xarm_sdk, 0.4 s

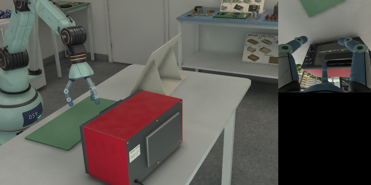R 537 -216 956, 20 -16 -97, 80 60 7, 110, tips 0 -59 147, 43 24 147, -70 40 147. Base. Camera 1295 -1247 1520, -42 82 -40, 90 43 -5
arm.set_servo_cartesian([537.0, -215.7, 955.5, 175.8, 14.2, 125.7])
arm.set_gripper_position(658)
arm.move_thumb(0.0, -59.0, 146.8)
arm.move_index(42.7, 24.5, 146.7)
arm.move_middle(-70.0, 40.3, 146.8)
base.move(0.0, 0.0, 0.0)

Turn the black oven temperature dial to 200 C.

arm.set_servo_cartesian([532.6, -246.3, 948.1, 166.1, 23.8, 111.9])
arm.set_gripper_position(562)
arm.move_thumb(0.0, -51.6, 146.8)
arm.move_index(26.0, 15.1, 146.8)
arm.move_middle(-69.9, 40.3, 147.0)
base.move(-0.2, 0.1, 0.0)
